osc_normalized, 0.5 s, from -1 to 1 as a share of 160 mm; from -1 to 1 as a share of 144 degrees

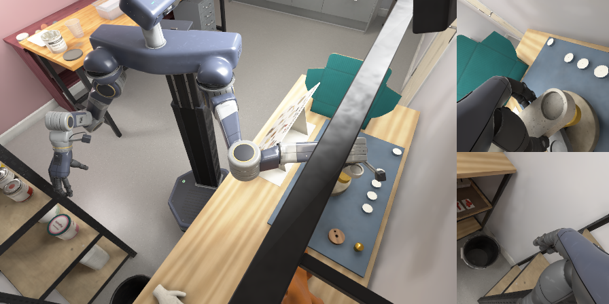R 406 -281 201, 0 0 -100, 100 0 0, 96, tips 15 -12 123, 21 106 124, 4 106 125, -13 107 122, -28 104 102. L 154 693 230, -13 -17 -98, 80 -60 0, 49, tips 15 -13 124, 24 -76 125, 6 -77 125, -10 -42 56, -22 -42 51. Base. Camera 745 439 1021, -57 -18 -80, -22 97 -6

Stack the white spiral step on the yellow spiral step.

[-0.001, 0.002, 0.001, 0.000, 0.000, 0.000, -1.00, 0.000, 0.000, 0.000, 0.000, 0.000, 0.000, 0.000, 0.000, 0.000, 0.000, 0.000, 0.000, 0.000, 0.000, 0.000, -0.314, 0.058, 0.025, -0.002, 0.000, 0.237, 0.28, 0.000, 0.000, 0.000, 0.000, 0.000, 0.000, 0.000, 0.000, 0.000, 0.000, 0.000, 0.000, 0.000, 0.000, 0.000, 0.000, 0.000, 0.000]
